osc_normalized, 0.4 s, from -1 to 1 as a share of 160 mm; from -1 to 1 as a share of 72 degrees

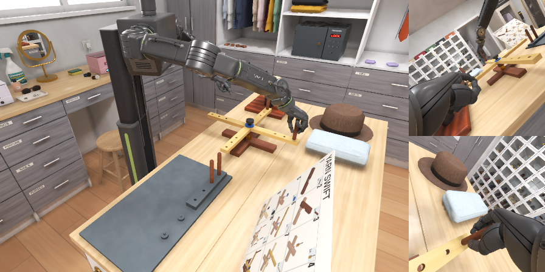R 697 -220 132, 5 -3 -100, 99 11 4, 10, tips 13 27 104, 20 50 105, 6 49 105, -8 35 52, -18 33 47. L 377 142 111, 29 -35 -89, -75 49 -44, 0, tips 28 -66 79, 24 -92 102, 4 -33 54, -8 -32 49, -18 -32 46. Base. Camera 499 -1090 629, -16 83 -54, 98 18 -1

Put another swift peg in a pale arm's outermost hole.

[0.002, 0.012, -0.004, 0.000, 0.000, 0.000, 1.00, 0.000, 0.000, 0.000, 0.000, 0.000, 0.000, 0.000, 0.000, 0.000, 0.000, 0.000, 0.000, 0.000, 0.000, 0.000, 0.000, 0.000, 0.000, 0.000, 0.000, 0.000, 1.00, 0.000, 0.000, 0.000, 0.000, 0.000, 0.000, 0.000, 0.000, 0.000, 0.000, 0.000, 0.000, 0.000, 0.000, 0.000, 0.000, 0.000, 0.000]
